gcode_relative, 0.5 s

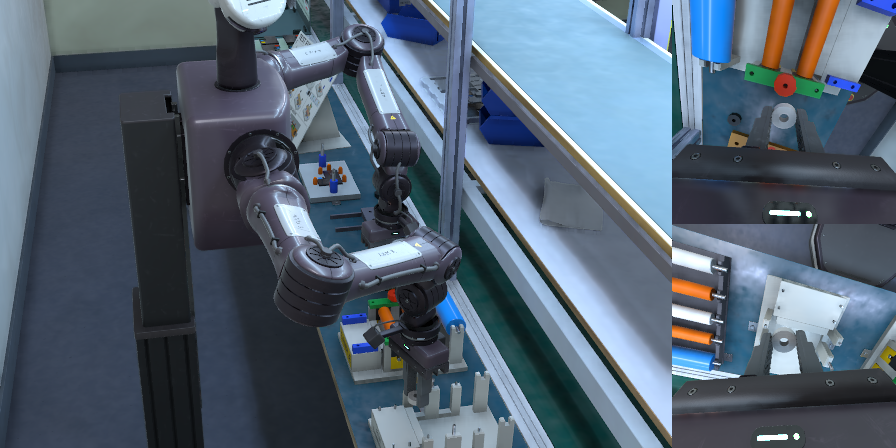R 301 -347 158, 0 0 -100, -34 94 0, 27. L 359 78 142, 0 0 -100, -99 -17 0, 27. Base. Camera -105 -1667 1238, 17 86 -48, 98 -20 0

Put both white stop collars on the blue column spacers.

T1 G91 G1 X0.0 Y0.0 Z0.0 A0.0 B0.0 C0.0 S0.0
T2 G91 G1 X0.0 Y0.0 Z0.0 A0.0 B0.0 C0.0 S0.0
M100 (base) 0.9 125.3 0.0
